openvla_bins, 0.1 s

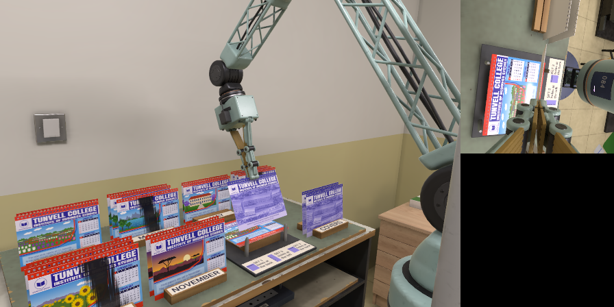R 68 62 1058, 24 96 -13, 58 -25 -77, 0. Camera 498, 2 -98 -20

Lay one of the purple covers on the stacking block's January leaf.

126 136 125 126 128 127 0
